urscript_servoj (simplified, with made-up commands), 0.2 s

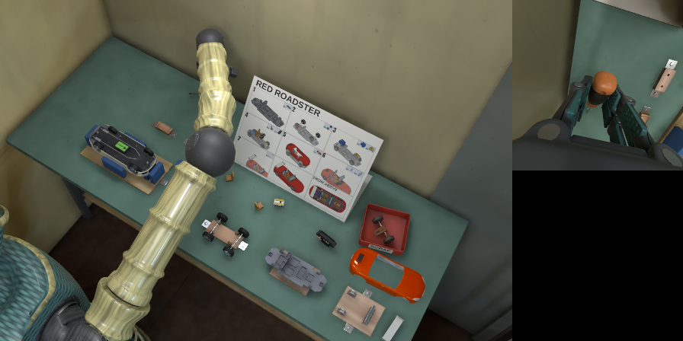R joints 119 9 42 65 137 69 131, 934 -38 863, 1 2 -100, -99 12 0, 29. Torso joints 458. Camera -39 -687 2355, 45 22 -87, 47 -88 1
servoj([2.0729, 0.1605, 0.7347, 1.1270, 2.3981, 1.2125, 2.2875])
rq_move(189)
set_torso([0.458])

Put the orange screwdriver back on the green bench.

servoj([2.0559, 0.1794, 0.7183, 1.1547, 2.3774, 1.1771, 2.2876])
rq_move(197)
